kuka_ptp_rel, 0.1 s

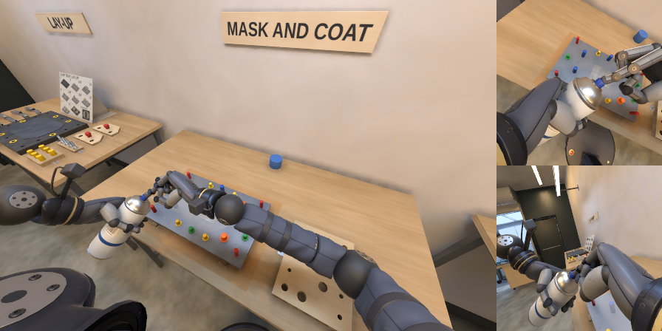R joints 50 -8 -77 91 -140 15 -120, 327 363 234, -41 84 -36, 67 54 51, 0, tips 21 44 80, 17 48 125, 6 43 75, -10 40 66, -23 39 59. L joints 50 130 -81 135 127 -28 31, 276 382 163, 3 -73 -68, -78 -45 44, 23, tips 13 -23 120, 19 -65 121, 5 -57 123, -13 -64 121, -28 -85 109. Torso joints 734. Base. Head 18 41. Camera 130 26 593, 72 23 -66, 31 -95 0

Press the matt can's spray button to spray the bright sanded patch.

R: PTP_REL {A1 0.31, A2 -1.06, A3 -0.16, A4 -1.37, A5 0.12, A6 -0.35, A7 -0.04}
L: PTP_REL {A1 0.88, A2 -0.08, A3 -0.49, A4 -1.09, A5 0.71, A6 -1.08, A7 -1.17}
L: GRIP(8.1)
